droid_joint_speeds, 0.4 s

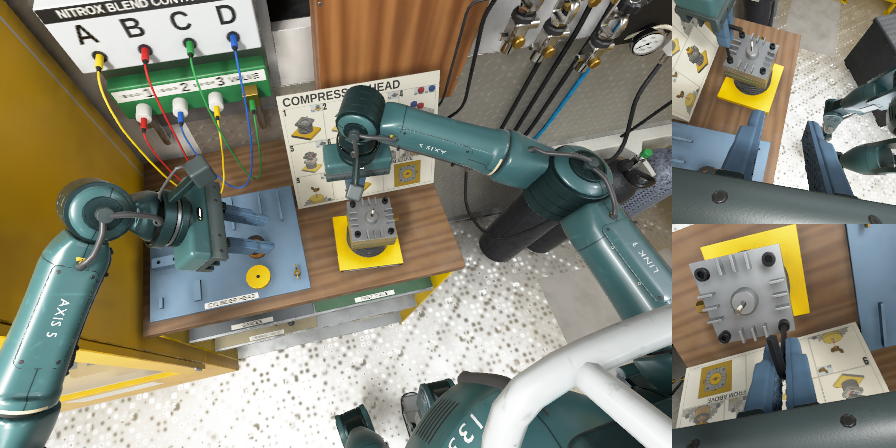R joints 91 0 -83 60 -94 96 -113, 526 42 207, 1 -1 -100, 11 99 0, 5. L joints 87 70 -68 104 -50 81 -53, 419 220 328, -1 -71 -71, -100 2 -1, 34. Torso joints 482. Base. Camera 190 168 807, 41 -11 -91, -26 -97 0

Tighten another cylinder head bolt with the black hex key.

[-0.01, -0.01, 0.00, -0.02, -0.01, 0.00, 1.17, 1.00, 0.00, 0.00, 0.00, 0.00, 0.00, 0.00, 0.00, 0.69, 0.000, 0.000, 0.000, 0.000]
